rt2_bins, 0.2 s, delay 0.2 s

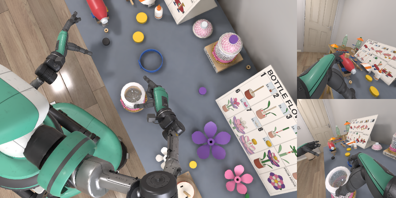R 400 -223 127, -15 75 -65, 95 29 11, 70, tips 15 -10 123, 15 105 124, 6 43 74, -10 40 67, -22 39 59. L 461 88 135, 77 -40 -50, -57 -79 -24, 96, tips 14 28 116, 25 -134 107, 4 -113 124, -13 -113 120, -28 -114 95. Base. Camera 200 -396 1370, 15 11 -98, 57 -82 0

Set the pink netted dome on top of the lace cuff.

0 148 124 134 129 129 102 147 128 133 128 128 125 128 128 128 128 128 128 128 128 128 128 128 128 128 128 128 128 0 128 128 128 128 128 128 128 128 128 128 128 128 128 128 128 128 128 128
